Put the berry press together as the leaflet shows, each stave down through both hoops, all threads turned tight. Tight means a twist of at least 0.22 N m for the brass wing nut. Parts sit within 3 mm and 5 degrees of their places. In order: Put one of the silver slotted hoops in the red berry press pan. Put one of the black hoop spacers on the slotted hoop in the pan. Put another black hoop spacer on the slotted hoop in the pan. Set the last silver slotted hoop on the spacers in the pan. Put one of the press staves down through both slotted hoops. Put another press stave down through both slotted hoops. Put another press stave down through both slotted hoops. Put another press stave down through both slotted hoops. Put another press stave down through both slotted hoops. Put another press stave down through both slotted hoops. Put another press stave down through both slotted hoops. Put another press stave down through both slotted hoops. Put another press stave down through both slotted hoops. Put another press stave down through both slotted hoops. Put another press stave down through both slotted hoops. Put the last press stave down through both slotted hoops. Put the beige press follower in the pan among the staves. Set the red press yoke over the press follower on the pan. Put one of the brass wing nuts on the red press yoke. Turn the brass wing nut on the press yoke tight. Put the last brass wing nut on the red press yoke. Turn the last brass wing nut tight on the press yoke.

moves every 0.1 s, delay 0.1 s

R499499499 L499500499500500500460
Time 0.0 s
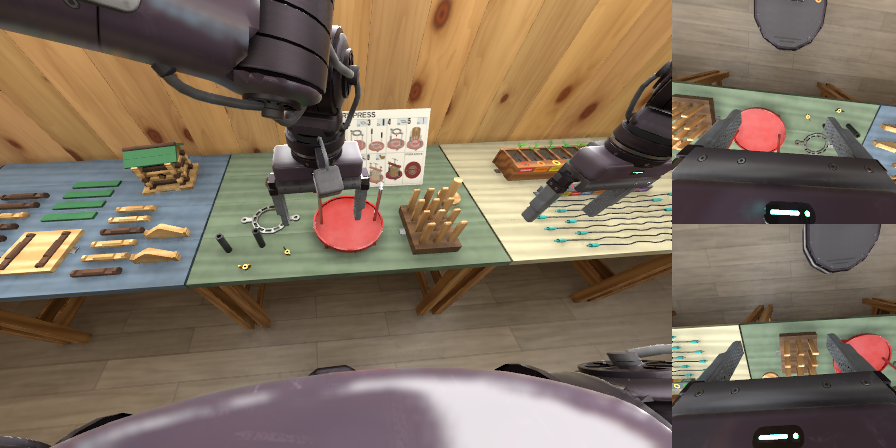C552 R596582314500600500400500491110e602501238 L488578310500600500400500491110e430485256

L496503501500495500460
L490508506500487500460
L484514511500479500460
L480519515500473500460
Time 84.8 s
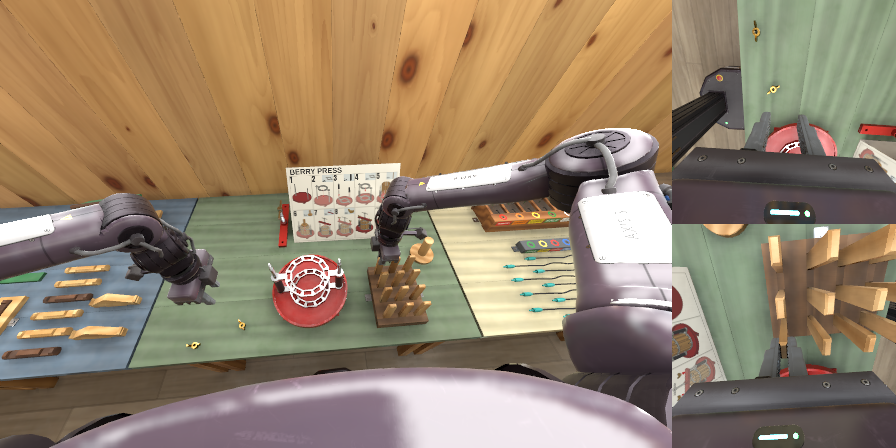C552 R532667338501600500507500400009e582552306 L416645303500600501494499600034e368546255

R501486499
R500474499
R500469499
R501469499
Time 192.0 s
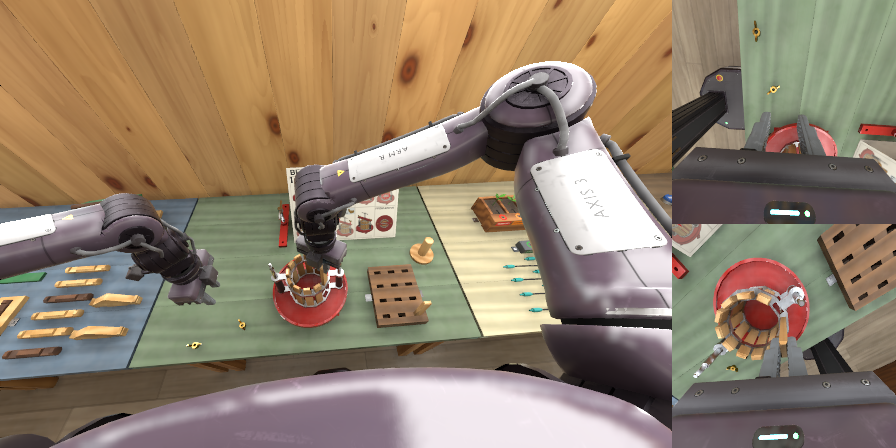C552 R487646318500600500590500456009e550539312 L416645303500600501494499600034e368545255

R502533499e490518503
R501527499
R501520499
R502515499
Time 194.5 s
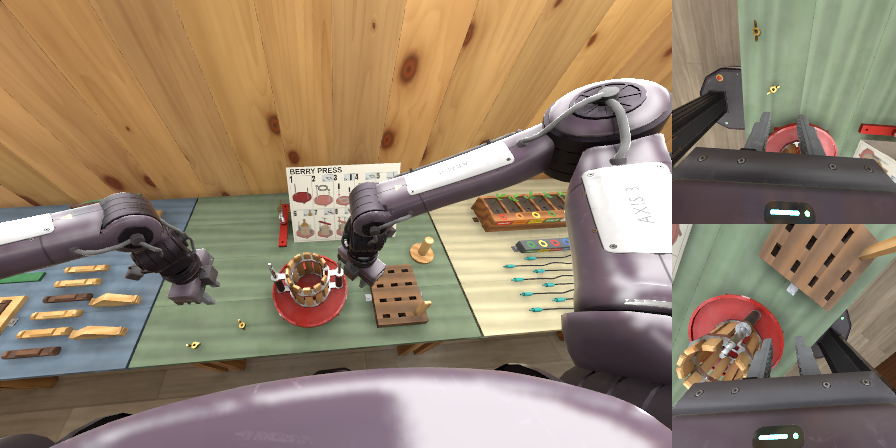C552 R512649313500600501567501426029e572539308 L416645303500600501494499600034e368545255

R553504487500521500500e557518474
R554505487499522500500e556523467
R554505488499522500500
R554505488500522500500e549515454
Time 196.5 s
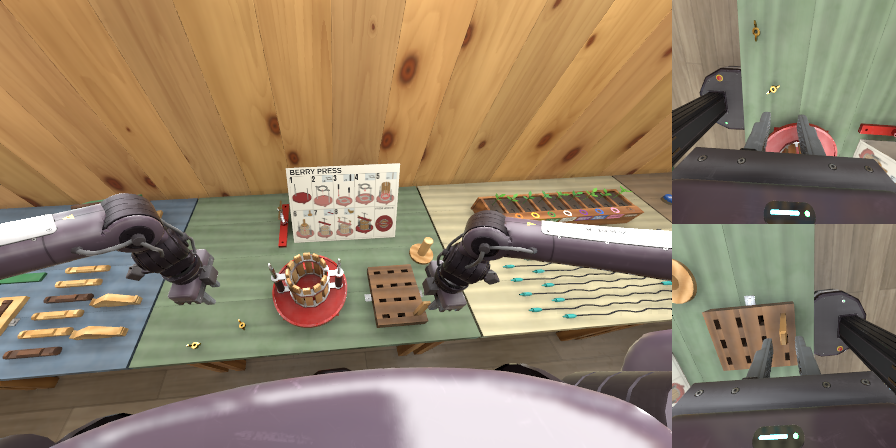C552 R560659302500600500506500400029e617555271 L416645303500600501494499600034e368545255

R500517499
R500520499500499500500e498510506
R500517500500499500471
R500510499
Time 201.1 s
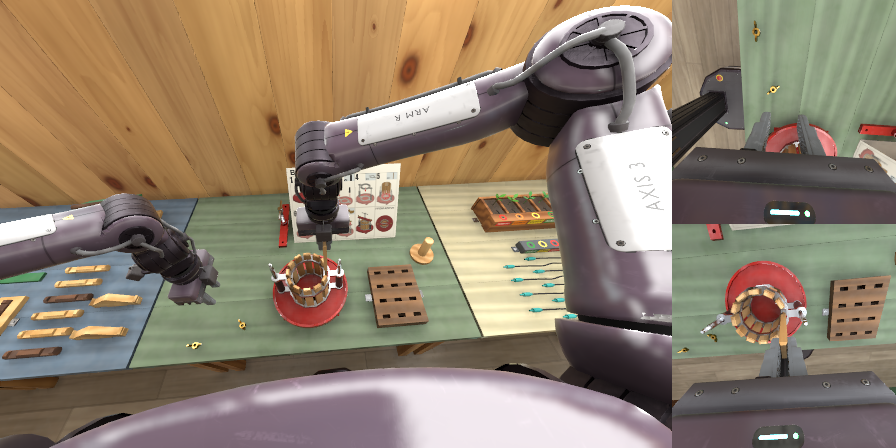C552 R488626326500600499600500507009e554525307 L416646303500600501494499600034e368545255

hold
hold
R501510499
R501519499500500499500
R501521499
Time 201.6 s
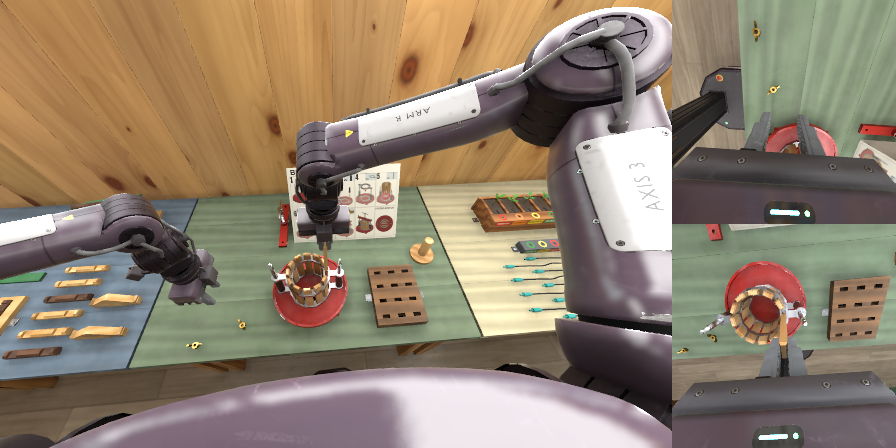C552 R488628326500600500600500507009e554526308 L416645303500600501494499600034e368545255

R501519500501499500500
R501519499
R502520499
R502526498
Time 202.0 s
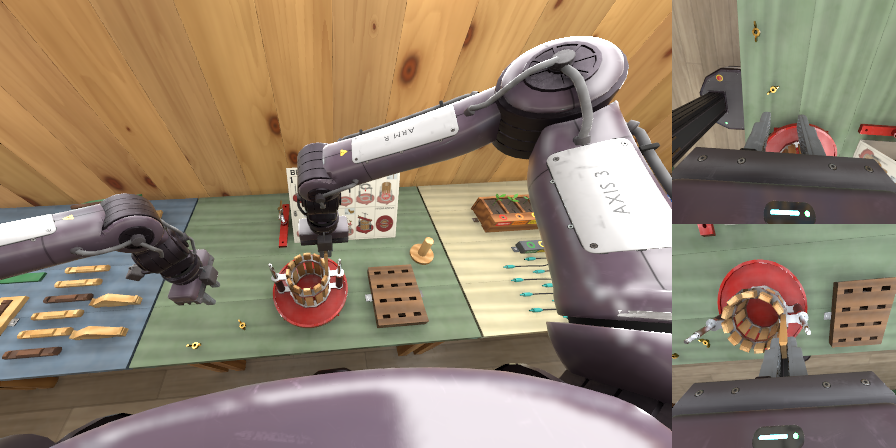C552 R488638326501600500600499507009e551533310 L416646303500600501494499600034e369545255

R501531499
R501534499
R501533499
R502527499
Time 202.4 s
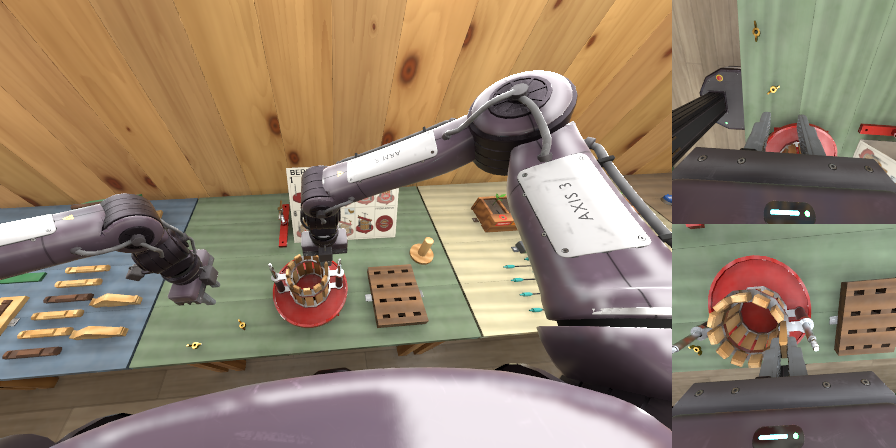C552 R488652326501600500600499508009e548542312 L416646303500600501494499600034e368545255

R502520499
R502515498
R502511498
R501505499
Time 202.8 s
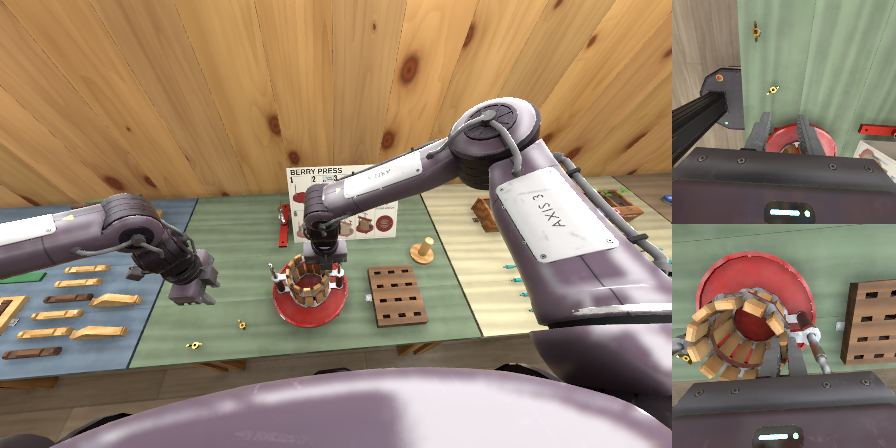C552 R488660326500600500600500508009e547546313 L416646303500600501494499600034e369545255

hold
hold
R502501499500500500512
hold
hold
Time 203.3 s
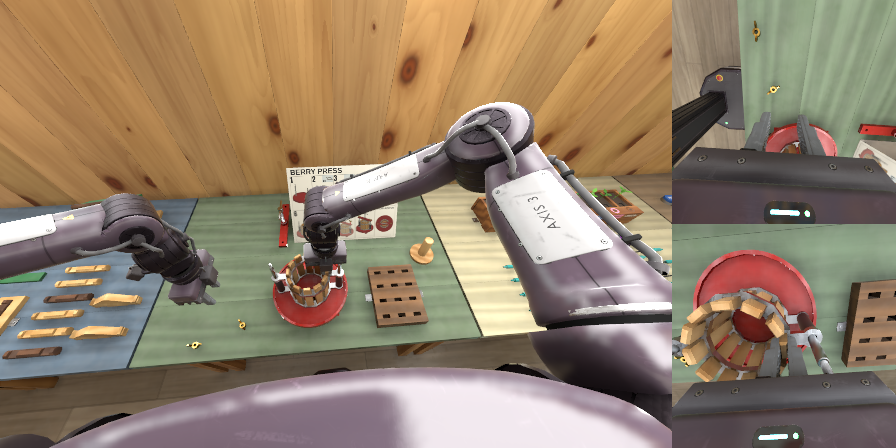C552 R488661326500600500600500508009e547547313 L416646303500600501494499600034e369545255

hold
hold
hold
R501497499
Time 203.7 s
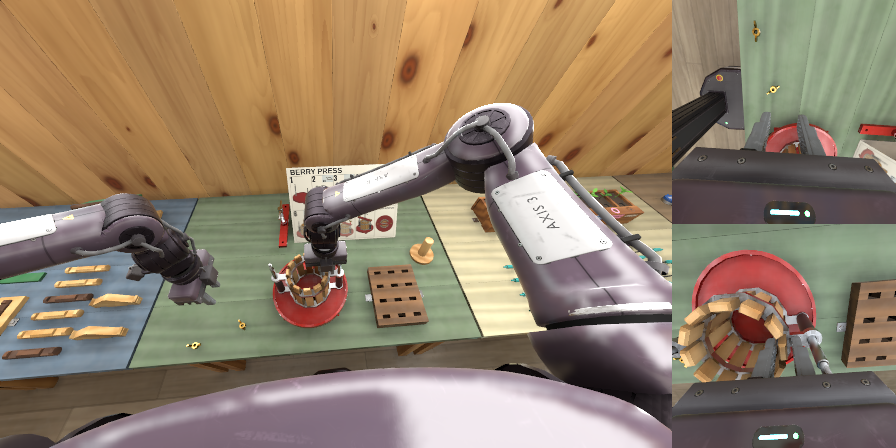C552 R488662326501600500600499508021e546548313 L416646303500600501494499600034e368545255

R501488499
R501477499
R502466500e505478497
R503459500e506472495
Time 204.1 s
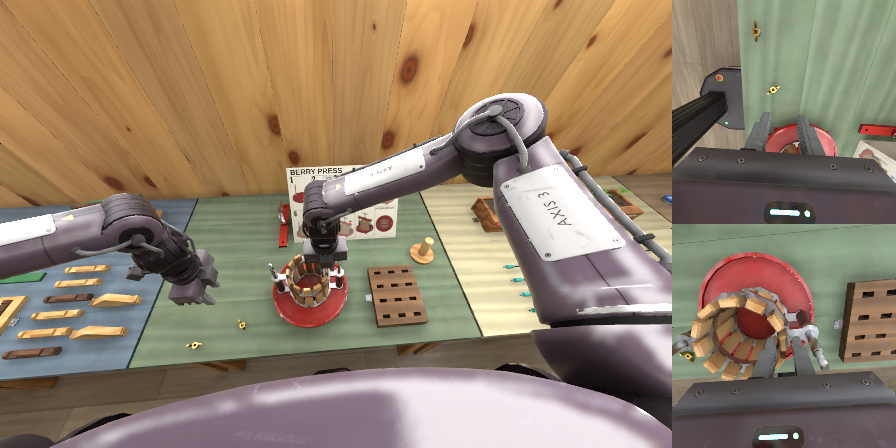C552 R488655326500600500600500508021e548545312 L416646303500600501494499600034e369545255

R506455501e511473494
R510457502500501500540
R516471504500500500540
R522488507500500500540
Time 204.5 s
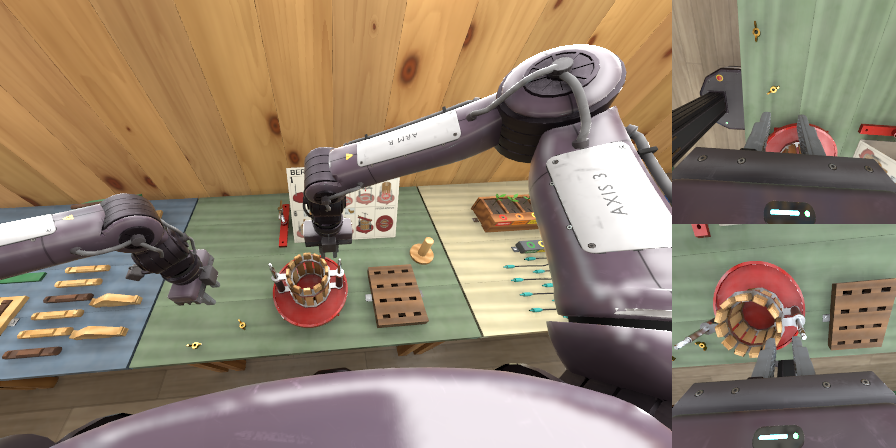C552 R491637327500600500600500507021e554533310 L416645303500600501494499600034e369545255

R531502511500500500540
R541510515500500500540
R547515517500500500540
R550516517500500500532
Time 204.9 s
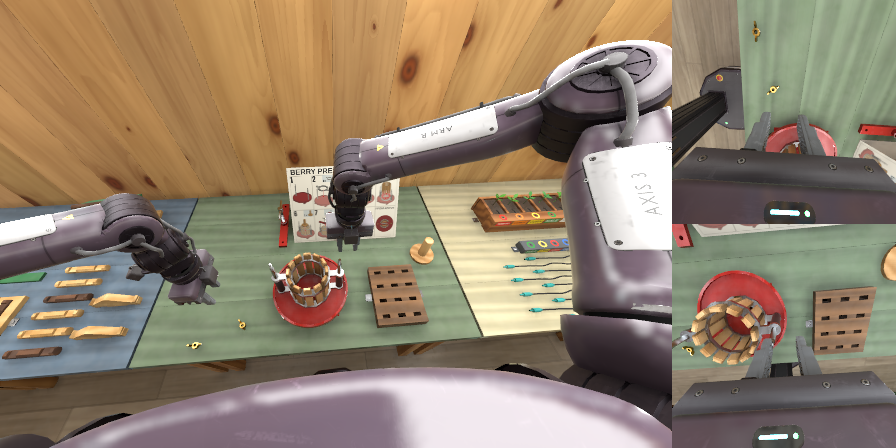C552 R506638333500600500600500507037e564531308 L416645303500600501494499600034e369545255

R550515518e530514495
R550515518e532520494
R551516518500501500500e531519492
R551515518e528520491
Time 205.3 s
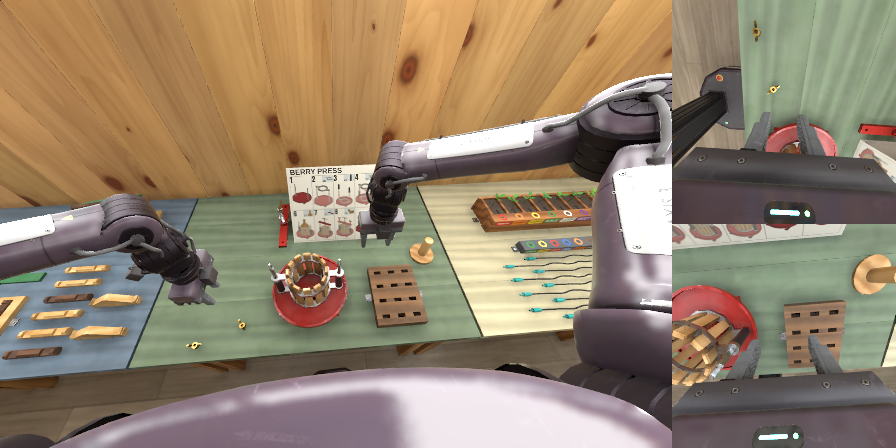C552 R530646342500600500600500507062e582539304 L416645303500600501494499600034e368545255

R550515518e524519491
R550515518e519518492
R550515518e517518492
R549515518
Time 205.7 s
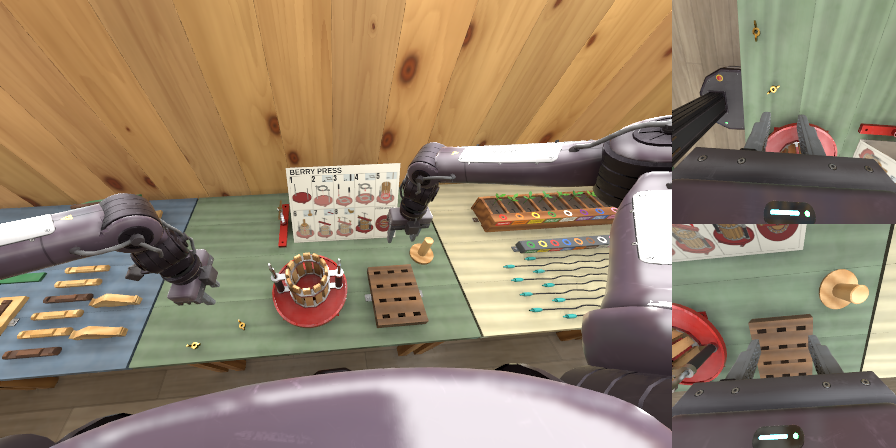C552 R549652349500600500600500506062e590545300 L416645303500600501494499600034e368545255

R549515518
R549515518e506517497
R546515516
R539515514e498518502
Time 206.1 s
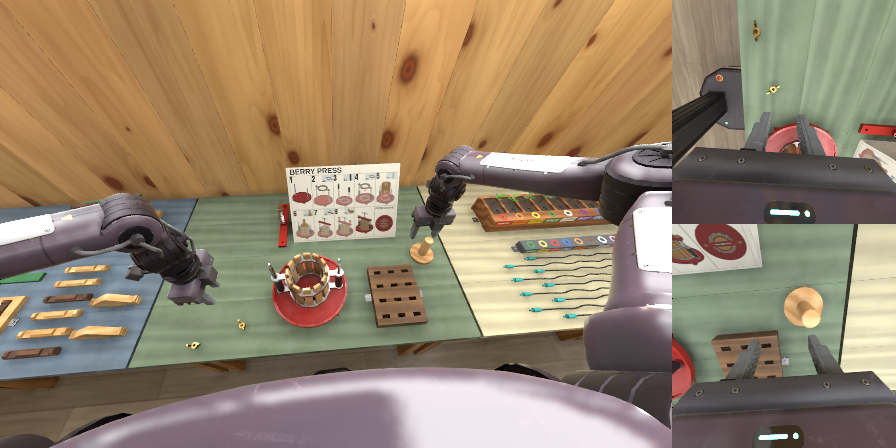C552 R571659357500600499600500506062e595551297 L416645303500600501494499600034e368545255

R525516509e495517504
R511516503
R503510500
hold
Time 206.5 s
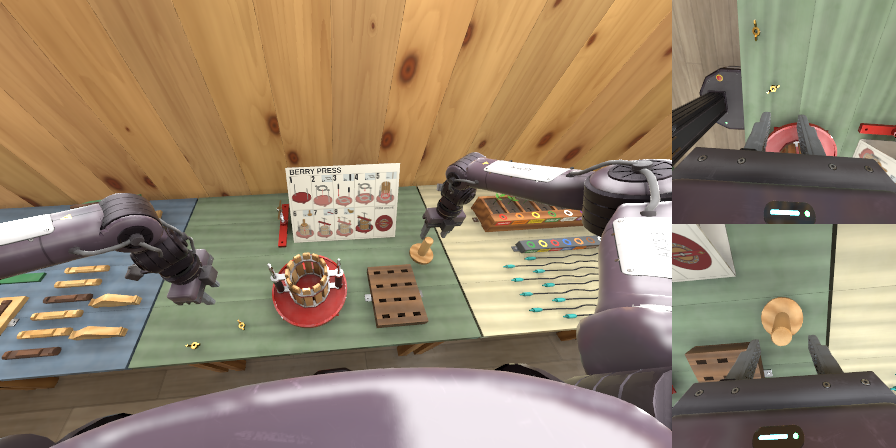C552 R580667361500600499600500506062e594558298 L416645303500600501494499600034e368545255

hold
hold
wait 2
R499499499
R498499499
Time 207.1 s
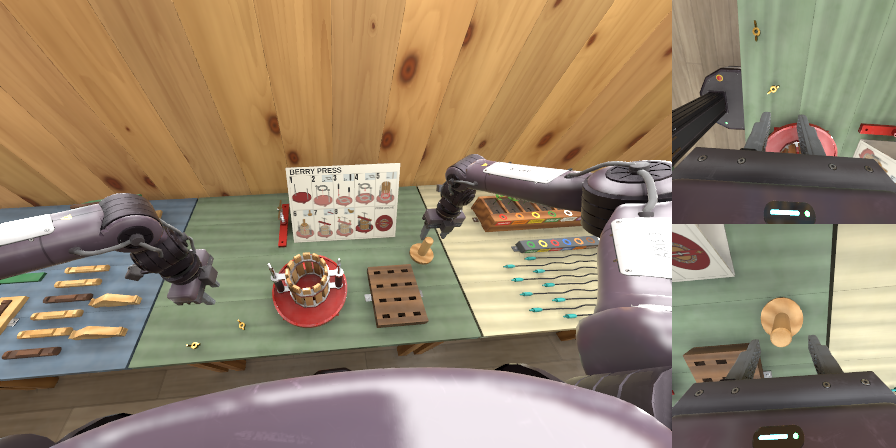C552 R580667361500600500600500506062e594558298 L416645303500600501494499600034e368545255

hold
R499499498
hold
hold
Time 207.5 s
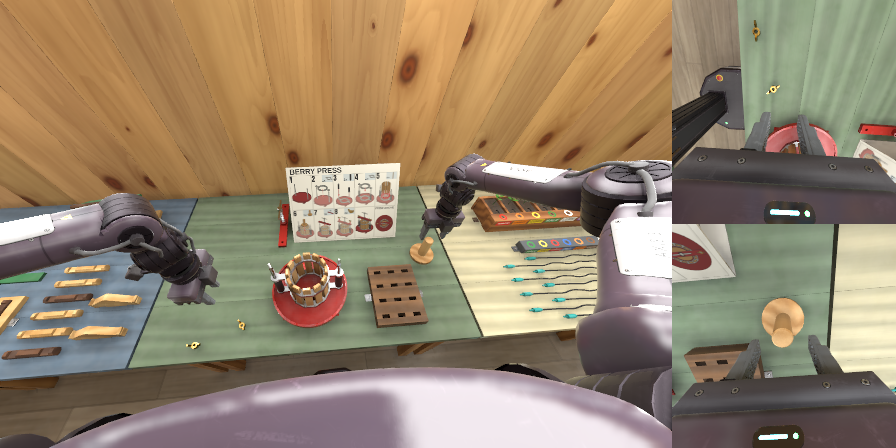C552 R580667361500600500600500506062e594558298 L416645303500600501494499600034e368545255

R499509498
R498518498
R498522498
R500519499
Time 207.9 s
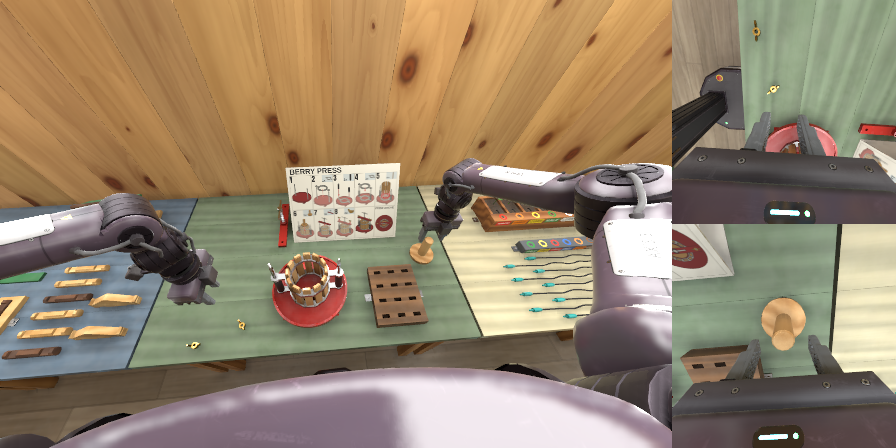C552 R579671360500600500600500506062e593560299 L416645303500600501494499600034e368545255

R500511498
hold
hold
R500498499501501500460
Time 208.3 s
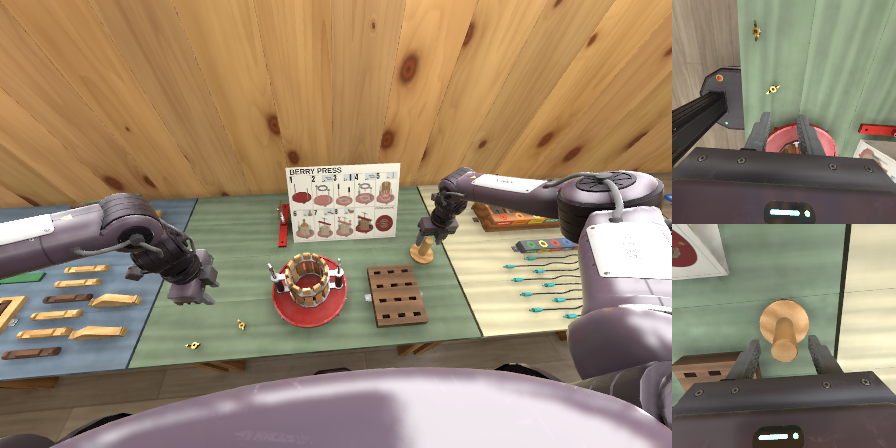C552 R579676360500600500600500506062e591563299 L416645303500600501494499600034e368545255

R500499499501500500460
R500499499500500500460
hold
hold
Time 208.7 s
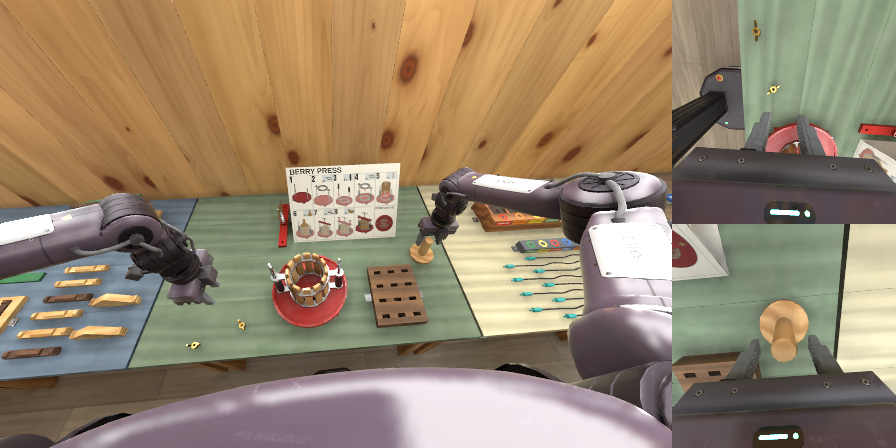C552 R579676360500600500600500506061e592563299 L416645303500600501494499600034e368545255

R500499498500500500460
R500499498500500500467
hold
R500497499
R500487499
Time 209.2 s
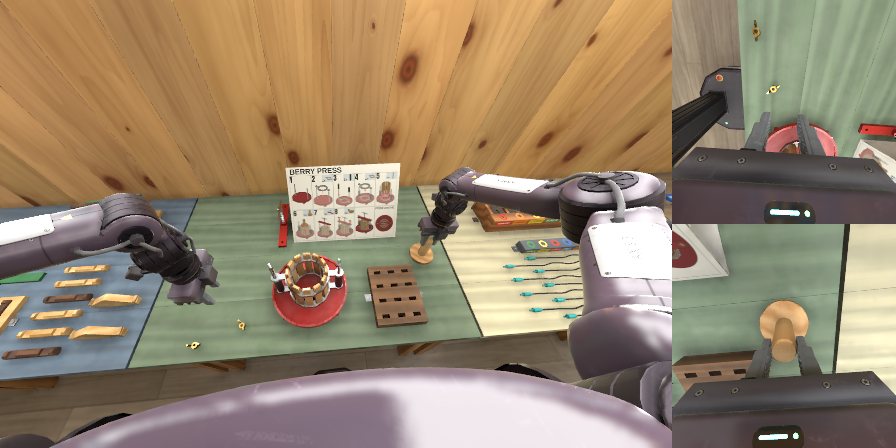C552 R579676360500600500600500506031e592563299 L416645303500600501494499600034e368545255

R499475498
R495462497
R491452495
R485448493
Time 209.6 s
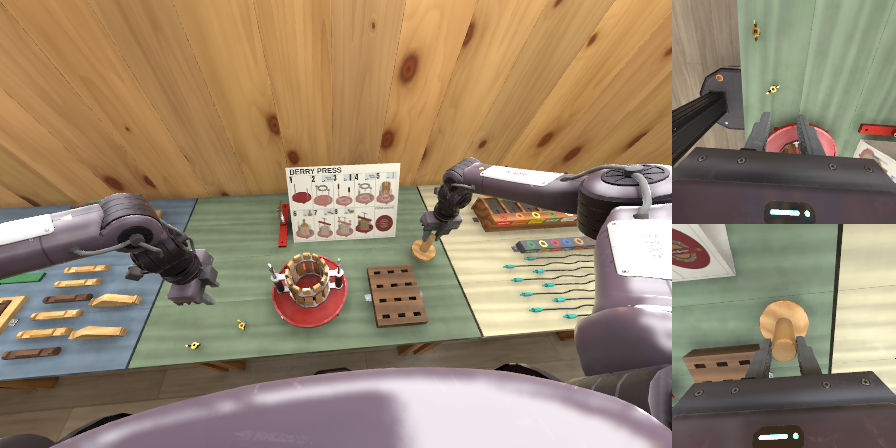C552 R578664360500600500600500506031e596555296 L416645303500600501494499600034e368545254

R478450491
R472454490
R467457488e496479501
R463461486e493480503
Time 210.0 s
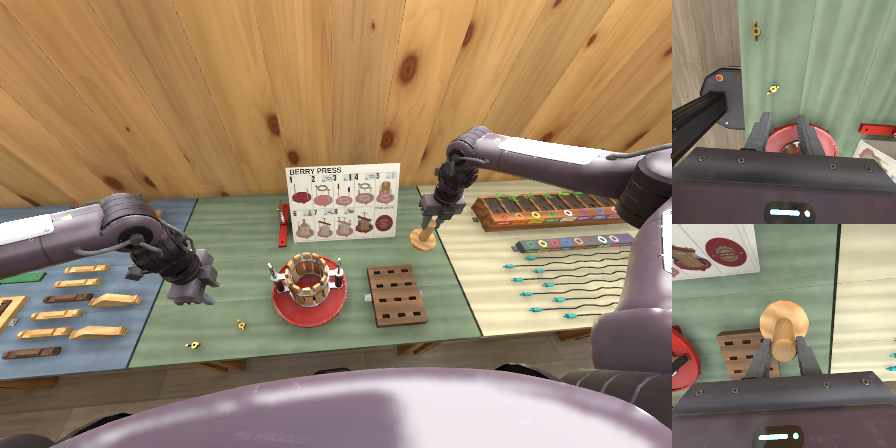C552 R567643356500600500600500506031e598546294 L416645303500600501494499600034e368545255

R460465485e489479505
R457469484e485478507
R454472483e481478509
R453475482e478480510
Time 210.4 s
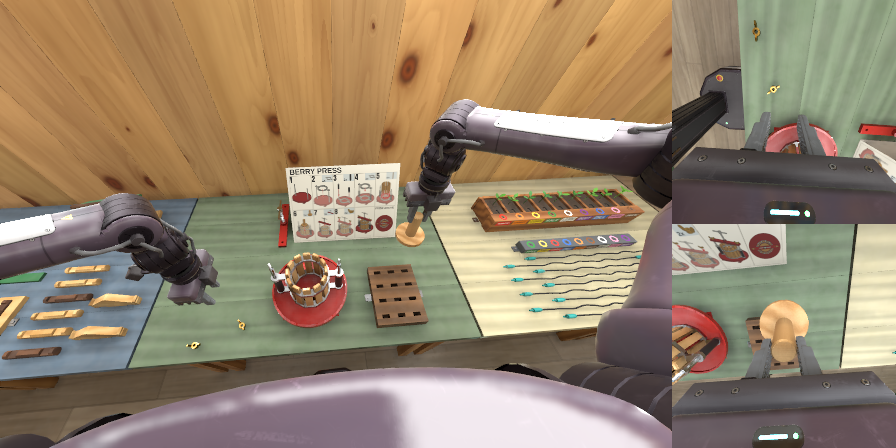C552 R552630351500600500600500506031e595539295 L416645303500600501494499600034e368545255

R454479482e475478509
R458483484e476483509
R464486486e479490509
R468489487e479491508
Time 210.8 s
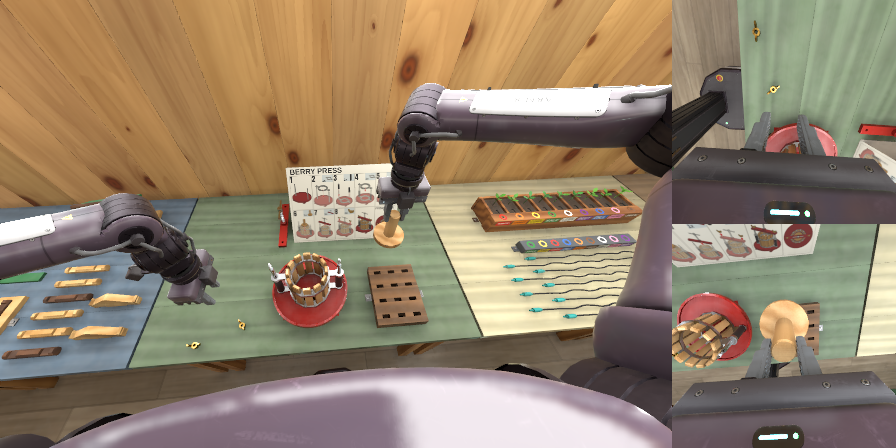C552 R532621345501600500600499506031e587530299 L416645303500600501494499600034e368545255

R469490488e478486505
R463489486e472488507
R456488483e468491509
R450489482e464493509
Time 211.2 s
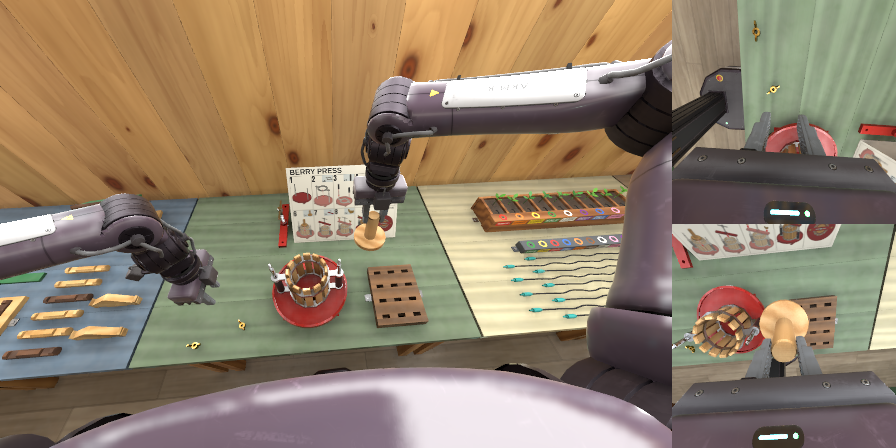C552 R517616339500600500600500506031e577525301 L416645303500600501494499600034e368545255

R449492481e459489506
R450497481e457491504
R451501481e457499505
R453510482e458509507
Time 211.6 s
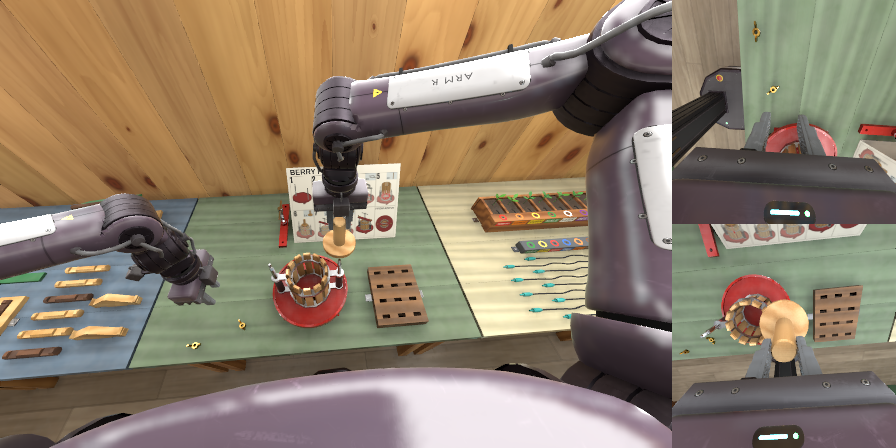C552 R492614331501600500600499506031e555521305 L416645303500600501494499600034e368545255

R457520484e459515507
R469531488e467520507
R481536492
R493531495
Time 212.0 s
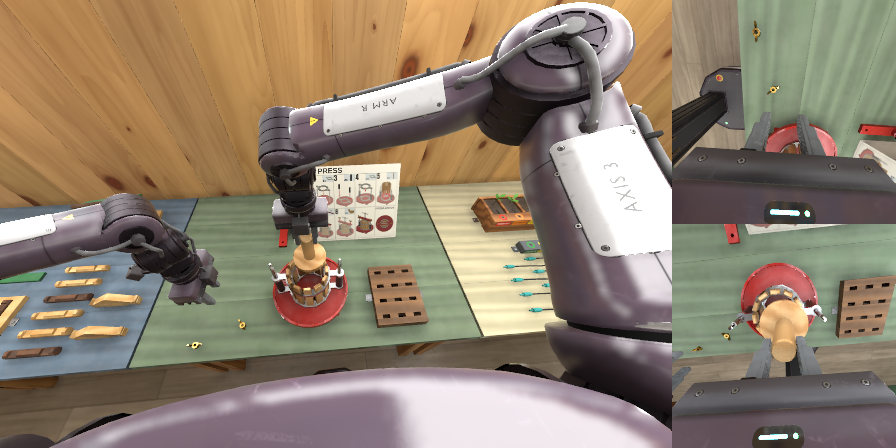C552 R476622326501600500600499506031e543526307 L416646303500600501494499600034e369545255

R500523498e495518505
R502511499e498513504
Re499507502
R501499499
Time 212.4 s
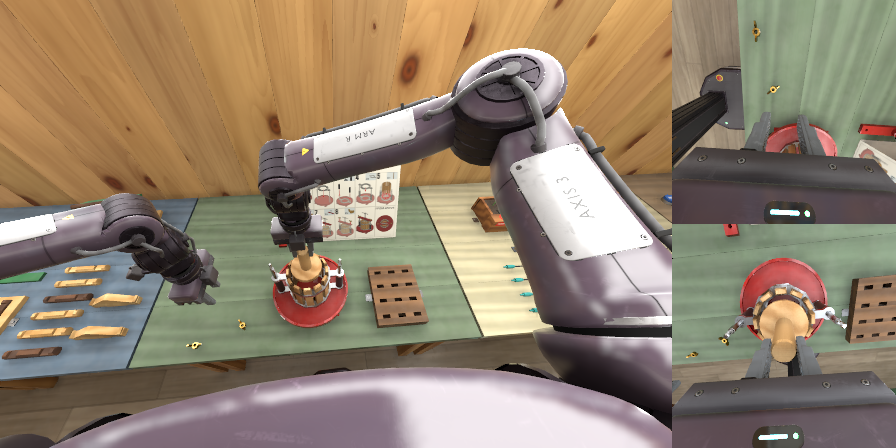C552 R473633325500600500600500506031e540534309 L416645303500600501494499600034e369545255

hold
R501500499
R502508499
R502516498
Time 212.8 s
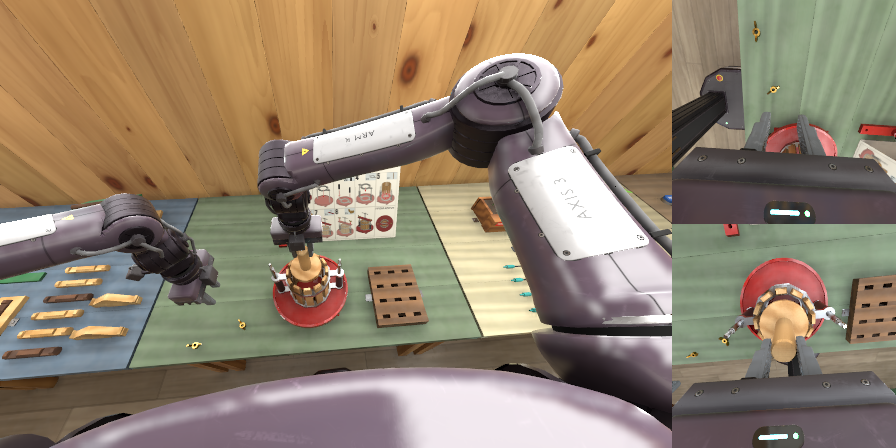C552 R473633325500600500600500506031e540534310 L416646303500600501494499600034e369545255

R502519498500499501500
R502519499
R502519499
R501520498
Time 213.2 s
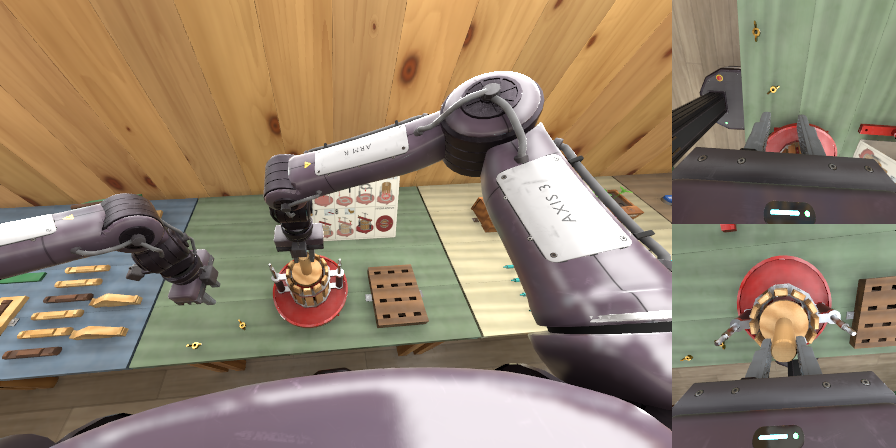C552 R473641325500600500600500507031e540539311 L416645303500600501494499600034e369545255

R501523498e492513501
R501526499e490513500
R501529499e490517500
R501531499e491523500
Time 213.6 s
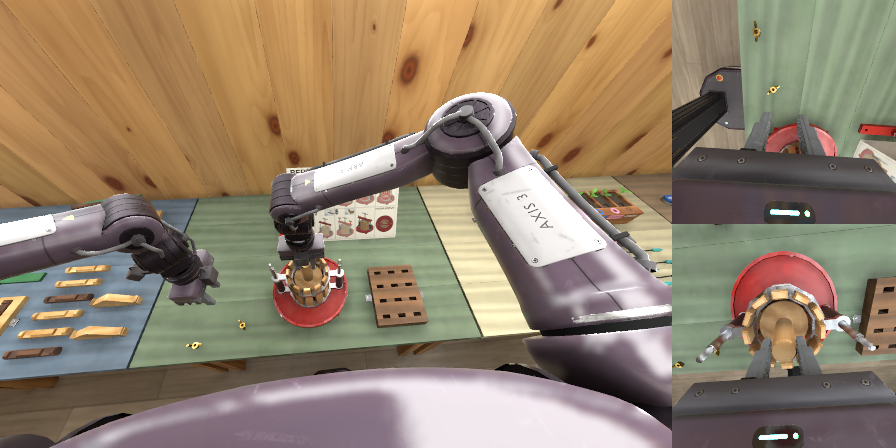C552 R473652325500600500600500507031e537545311 L416646303500600501494499600034e369545255

R502527499e493520500
R502521499
R501515499
R501511498
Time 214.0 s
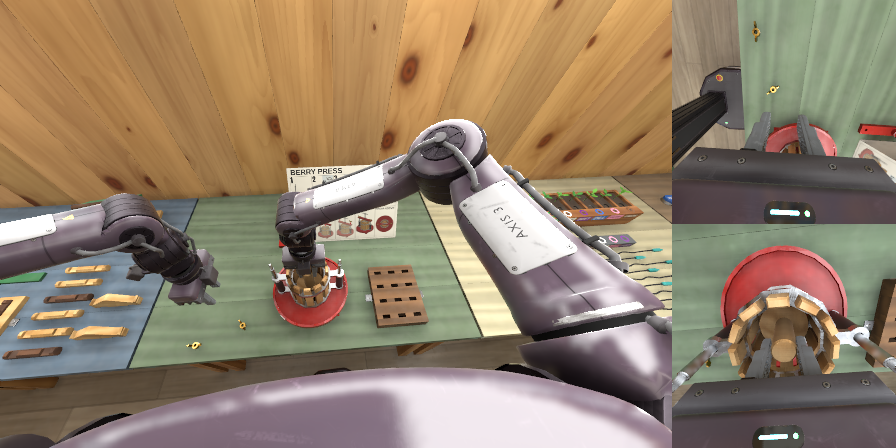C552 R474665325500600500600500507031e534553311 L416646303500600501494499600034e369545255

R501508499
R501508498
R502505499
hold
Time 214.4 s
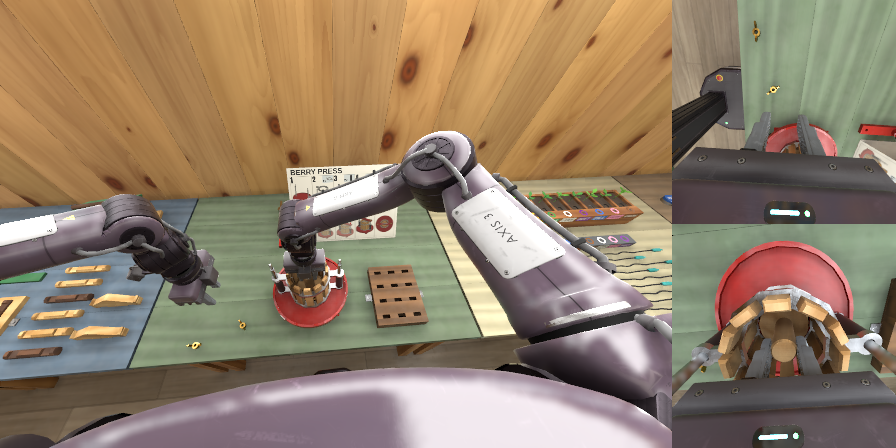C552 R473669325500600500600500507031e533556311 L416646303500600501494499600034e369545255

hold
hold
R501499499
hold
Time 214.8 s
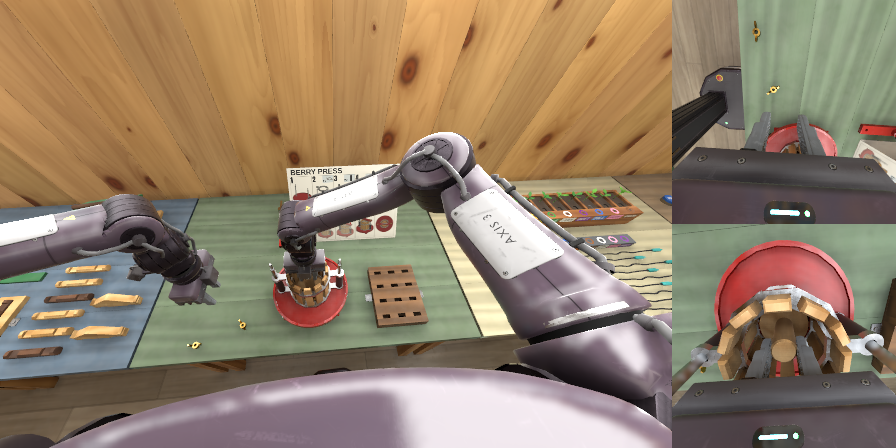C552 R473670325500600500600500507031e533556311 L416646303500600501494499600034e369545256

hold
hold
hold
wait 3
R501499499500500500513 L505500504500507498512
